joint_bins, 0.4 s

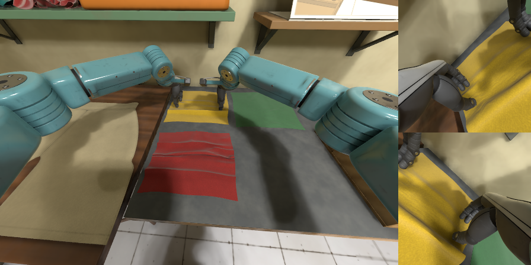R joints 111 8 -87 57 58 -70 56, 760 -51 15, 0 0 -100, 100 -4 0, 33, tips 15 20 125, 21 69 126, 4 68 125. L joints 114 22 -93 65 66 -62 48, 767 135 15, 1 0 -100, -100 4 -1, 30, tips 15 -23 125, 21 -68 125, 4 -68 125. Torso joints 85. Base. Head 4 46. Camera 258 6 352, 69 5 -72, 7 -100 0

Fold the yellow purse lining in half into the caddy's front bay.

128 129 128 130 128 127 129 50 128 129 127 128 128 128 128 128 128 128 129 128 129 128 128 129 19 129 121 127 128 135 126 128 133 126 128 128 128 128 128 128
